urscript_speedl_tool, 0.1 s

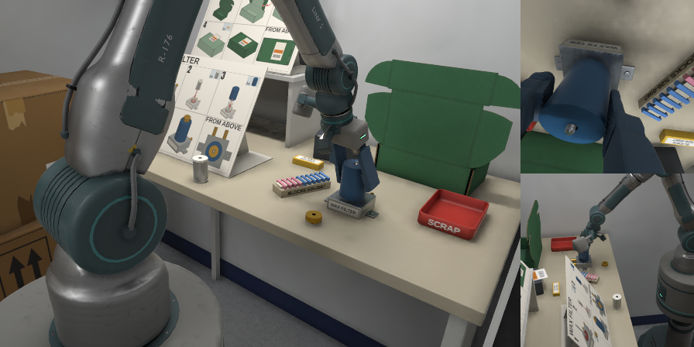R 200 364 819, 25 94 22, -67 1 75, 62. Camera 432, 1 41 91, 100 -3 0

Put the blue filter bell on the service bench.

speedl(in_tool([-0.056, 0.001, -0.130, 0.00, 0.00, 0.00]), a=5)
rq_move(96)
